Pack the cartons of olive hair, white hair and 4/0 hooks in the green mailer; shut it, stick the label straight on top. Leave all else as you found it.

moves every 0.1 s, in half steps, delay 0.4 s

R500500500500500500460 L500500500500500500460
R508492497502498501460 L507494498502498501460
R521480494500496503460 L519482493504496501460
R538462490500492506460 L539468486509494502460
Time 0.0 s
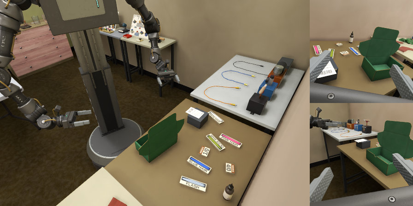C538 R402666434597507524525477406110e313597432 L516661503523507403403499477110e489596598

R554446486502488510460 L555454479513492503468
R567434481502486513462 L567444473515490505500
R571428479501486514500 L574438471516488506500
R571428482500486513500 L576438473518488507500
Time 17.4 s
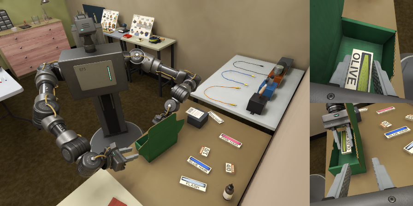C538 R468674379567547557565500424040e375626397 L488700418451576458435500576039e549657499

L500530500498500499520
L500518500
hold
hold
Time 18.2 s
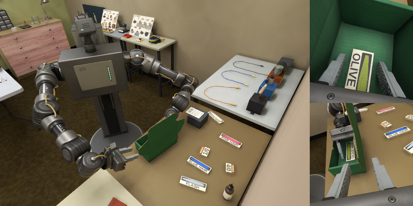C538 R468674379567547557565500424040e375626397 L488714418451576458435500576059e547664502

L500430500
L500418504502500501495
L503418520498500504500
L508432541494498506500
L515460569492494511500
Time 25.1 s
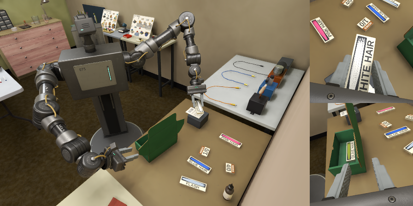C538 R468674379567547557565500424040e375626397 L556678461506571430400507498039e543580549

L404536480490534515500
L403526461498536508500
L405518444505536503500
L413508430511536497500
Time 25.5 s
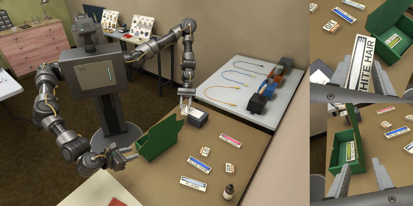C538 R468674379567547557565500424040e375626397 L533683462482558421402499522039e546589553

L424502422512534491500
L435496422512532486500
L445494425513528484500
L452490421514528483500
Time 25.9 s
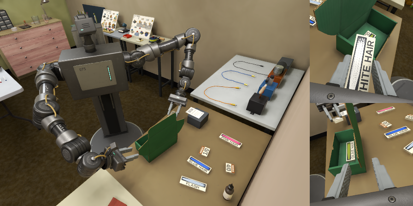C538 R468674379567547557565500424040e375626397 L513689452459556428411494546039e552604548

L453490418515528481500
L453506422513524480500
L454528434510518482500
L465542456506510489500
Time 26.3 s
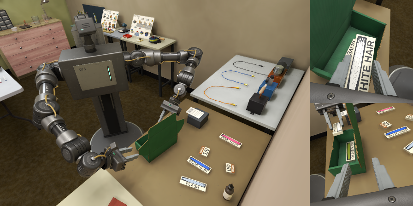C538 R468674379567547557565500424040e375626397 L500688435450566444423497564039e557631535

L475544475
L488530489
L495512497
hold
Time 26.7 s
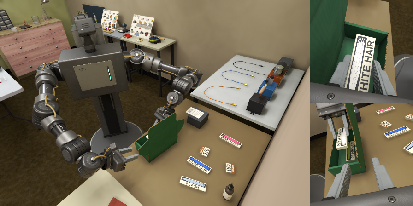C538 R468674379567547557565500424040e375626397 L490690420451576457435500576039e552652504

hold
L502514501
L502530501
L500542500
